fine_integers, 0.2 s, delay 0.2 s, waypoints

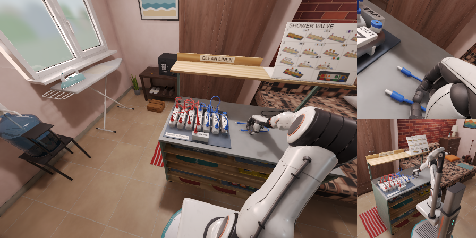R 714 -199 861, 2 13 -99, 100 8 3, 0, tips 25 56 155, 27 76 158, 9 64 89, -14 61 79, -31 59 72. Base. Head 14 43. Camera 22 175 1541, 71 17 -69, 23 -97 0
71382,-19888,86121,-20761,-22499,-1616,0,2486,5600,15512,2709,7562,15787,939,6421,8886,-1411,6099,7949,-3114,5919,7214,0,0,0,2359,7573

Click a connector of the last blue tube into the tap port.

71460,-19932,86092,-20753,-22540,-1606,0,2486,5500,15362,2659,7662,15537,939,6321,9436,-1411,5849,8299,-3014,5819,7564,2,-11,-6,2359,7573
